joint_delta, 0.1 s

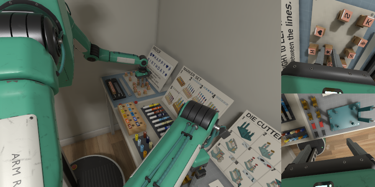R joints -4 60 -5 123 60 -98 31, 405 -424 267, 0 0 -100, 0 -100 0, 110. L joints 24 32 -29 66 40 -79 -75, 584 409 28, -1 0 -100, -100 -9 1, 22. Torso joints 880. Base. Camera 187 -626 740, 28 76 -59, 94 -34 1

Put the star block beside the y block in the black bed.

L500500500500500499500478 B500500500
